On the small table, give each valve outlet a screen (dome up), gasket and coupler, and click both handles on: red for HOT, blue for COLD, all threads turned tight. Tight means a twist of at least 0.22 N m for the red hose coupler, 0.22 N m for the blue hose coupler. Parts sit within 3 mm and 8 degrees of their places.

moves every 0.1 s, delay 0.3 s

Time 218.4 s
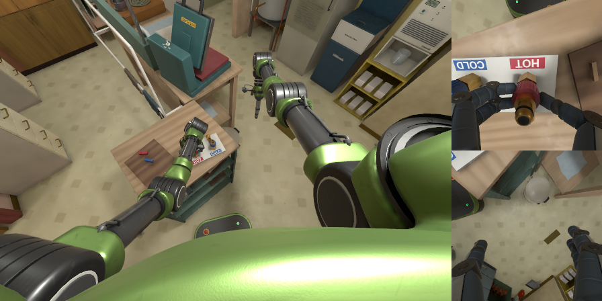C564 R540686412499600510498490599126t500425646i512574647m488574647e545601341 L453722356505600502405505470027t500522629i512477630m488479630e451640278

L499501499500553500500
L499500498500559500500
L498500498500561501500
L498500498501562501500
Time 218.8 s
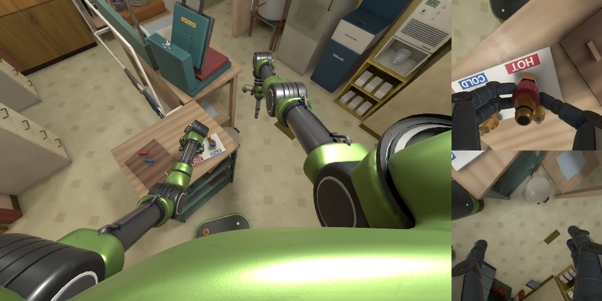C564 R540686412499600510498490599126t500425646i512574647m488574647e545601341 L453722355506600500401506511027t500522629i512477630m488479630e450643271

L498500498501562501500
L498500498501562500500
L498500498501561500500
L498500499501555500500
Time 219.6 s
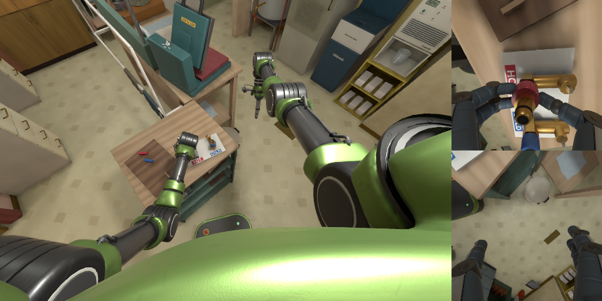C564 R540686411499600510498490599126t500425646i512574647m488574647e545601341 L454722355501600494482506598027t500522629i512477630m488479630e445649256

hold
hold
hold
L499499499
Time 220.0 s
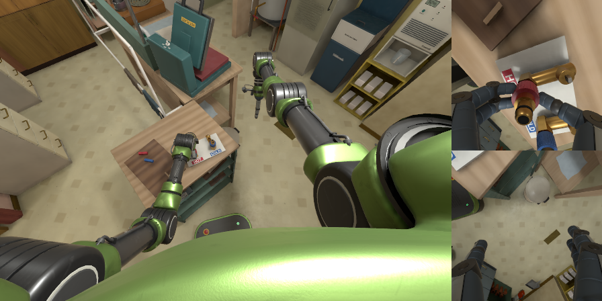C564 R540686411499600510498490599126t500425646i512574647m488574647e544601341 L454722355500600495496505600027t500522629i512477630m488479630e444650255

hold
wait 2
L499499499
hold
hold
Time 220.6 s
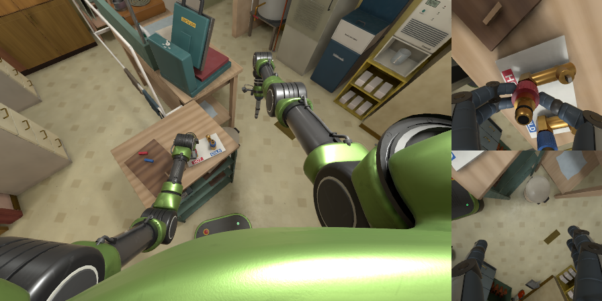C564 R540686411499600510498490599126t500425646i512574647m488574647e545601341 L454722355501600495496505600027t500522629i512477631m488479630e445650255

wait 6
L498500499500499500500t500495499i500506498m500505498
L497500499500498500500t500499500i500501500m500501500
L497500499499497500500t500501500i500499500m500499500
L497500499499496500500t500503500i500497500m500497500
L498500499500495500500t500504500i500496500m500496500
L498500498500495500500
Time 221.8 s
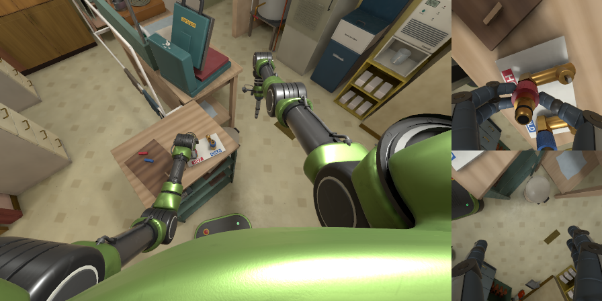C564 R540686411499600510498490599126t500425646i512574647m488574647e545601341 L454722355500600495495505600029t500523629i512477631m488478631e444650255

L499500498501492500500i500498500
L500501498502487500500
L500501498503477501500t500501500
L500501498503466501500
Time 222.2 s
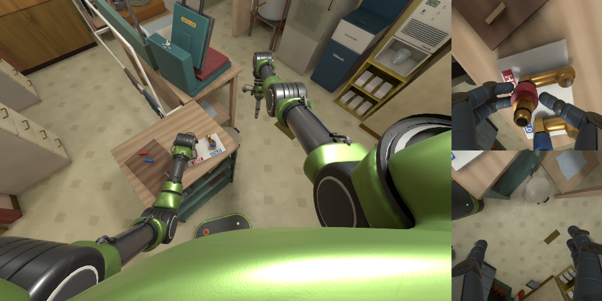C564 R540686411499600510498490599126t500425646i512574647m488574647e545601341 L453722355501600495489505599036t500527629i512473631m488474631e445649255

L500501498503452502500
L500500499503441502500
L500499500502433502500
L499498501502430502500
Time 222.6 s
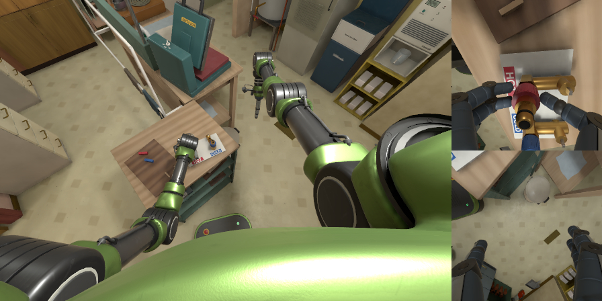C564 R540686411499600510498490599126t500425646i512574647m488574647e545601341 L453723355501600497458503591037t500527629i512473631m488474631e446649256

L499498500501429502500
L499498500501429501500
L499498499500429501500
L499498499500429501500
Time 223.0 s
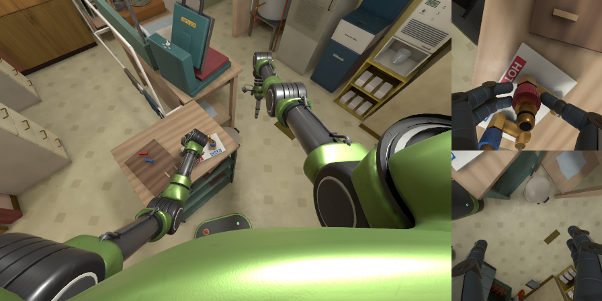C564 R540686411499600510498490599126t500425646i512574647m488574647e545601341 L453723355501600500408501539037t500528629i512473631m488474631e450646266

L499498498499429501500
L499498498499429501500
L498498498499429500500
L498498498499430500500
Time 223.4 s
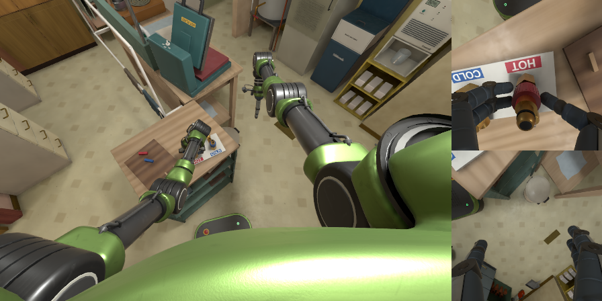C564 R540686411499600510498490599126t500425646i512574647m488574647e545601341 L454723355501600501407501463037t500528629i512473631m488474631e452638280

L498498498499430500500
L499498497499429500500
L499498497499429500500
L499498497499429500500
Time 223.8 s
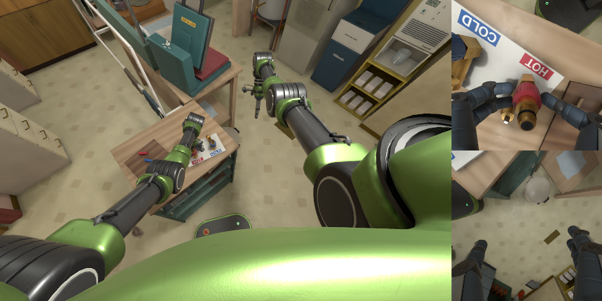C564 R540686411499600510498490599126t500425646i512574647m488574647e545601341 L454723355500600501459501409037t500528629i512473631m488474631e450630292

L499498497499429499500
L499498497500429499500
L499498497500429499500
L500498497500429499500
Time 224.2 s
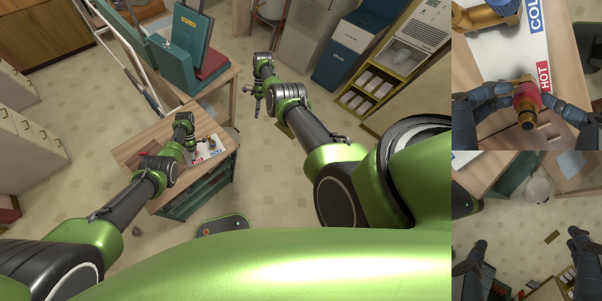C564 R540686411499600510498490599126t500425646i512574647m488574647e545601340 L454723355499600500535501406037t500528629i512473631m488474631e445631292

L500498498500429499500
L500498498500429499500
L500499498500429499500
L500499498500429499500
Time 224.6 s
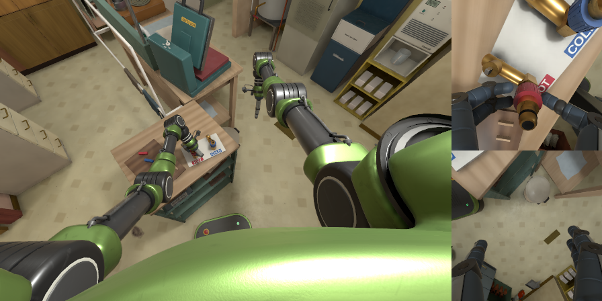C564 R541686411499600510498490599126t500425646i512574647m488574647e545601341 L454723355499600500591501458038t500528629i512473631m488474631e441640279

L501499498501430499500
L501499498501430499500
L500499498501430499500
L500499499502432499500
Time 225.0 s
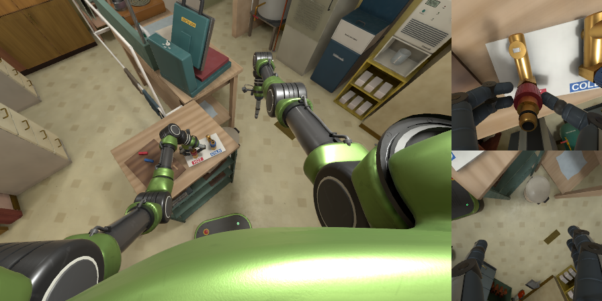C564 R540686411499600510498490599126t500425646i512574647m488574647e545601341 L453723355499600499594501534038t500528629i512473631m488474631e441647265

L501498500502440500500
L501498500502451500500
L501498501502467500500
L501499500
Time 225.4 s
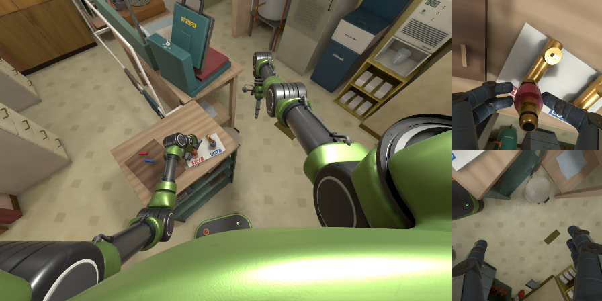C564 R540686411499600510498490599126t500425646i512574647m488574647e545601341 L453723354499600499547501588038t500528629i512473631m488474631e443650254

hold
hold
hold
hold
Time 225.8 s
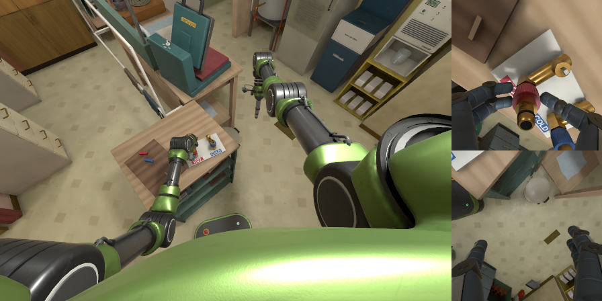C564 R540686411499600510498490599126t500425646i512574647m488574647e545601341 L453722355500600500520500598038t500528629i512473631m488474631e444650252

L500499499500501499500t500497500i500504500m500504500
L500500499500502499500t500495500i500505500m500505500
L500500499500504500500t500495500i500505500m500505500
L500500499500505500500t500500501i500505500m500505500
L501500499500505500500t500501500i500505500m500500499
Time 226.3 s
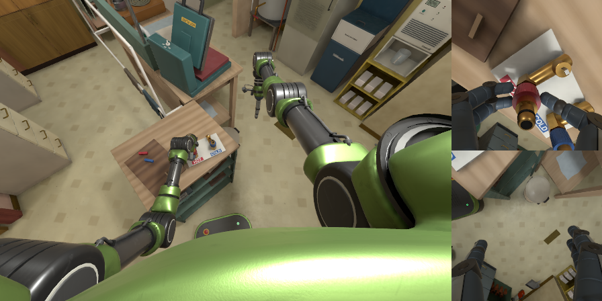C564 R540686411499600510498490599126t500425646i512574647m488574647e545601341 L454723355500600500520500598033t500526629i512475631m488476631e444650252

L500500499500506500500t500497499i500502499m500502499
L500500499500509500500t500492496i500504498m500504498
L500499499500513500500t500488494i500506496m500507497
L500499499500523500500t500491495i500506497m500506498
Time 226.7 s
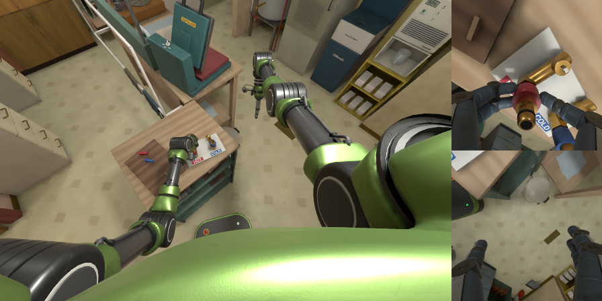C564 R540686411499600510498490599126t500425646i512574647m488574647e545601341 L454723355500600500526500597031t500526630i512479631m488478631e443650253

L500499498500534500500t500491496
L500499498500548500500
L500499498500559499500t500491496m500506498
L500499498501566499500t500490496i500507497m500507498
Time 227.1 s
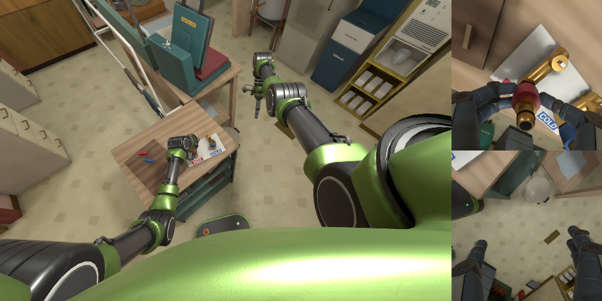C564 R540686411499600510498490599126t500425646i512574647m488574647e545601341 L454723355499600500546501589028t500524629i512478630m488478630e443650254

L500499499501570498500t500489495i500508497m500508497
L500499499500571498500t500488495
L500499498500572498500
L500499498500572499500
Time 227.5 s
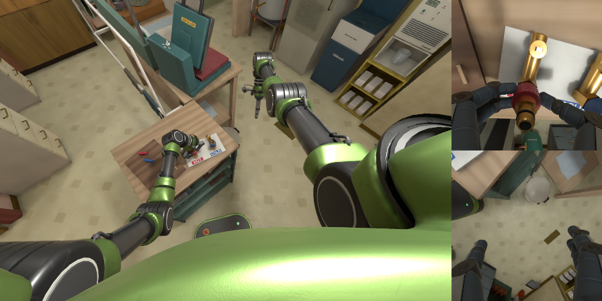C564 R540686411499600510498490599126t500425646i512574647m488574647e545601341 L454723355499600500591501542028t500524629i512478630m488479630e441647263

L500499498499571499500
L499499498499571499500
L499499498499571499500
L499499498499572500500
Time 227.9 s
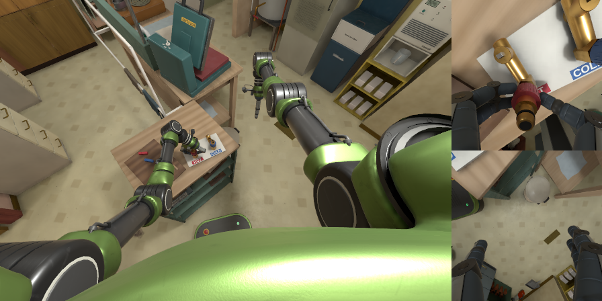C564 R540686411499600510498490599126t500425646i512574647m488574647e545601341 L454723355499600501594501466028t500523629i512478630m488478630e440641277

L499498498498572500500
L499498498498572501500
L499498498498571501500
L499498498499571501500
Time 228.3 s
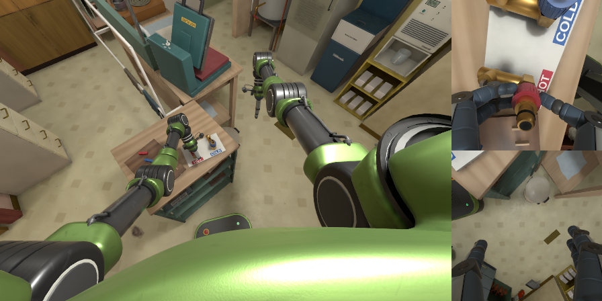C564 R540686411499600510498490599126t500425646i512574647m488574647e545601341 L454723355500600501543501410028t500523629i512479630m488478630e444632291

L499498498499572501500
L499499499500572501500
L499499499500572501500
L499499499500572501500
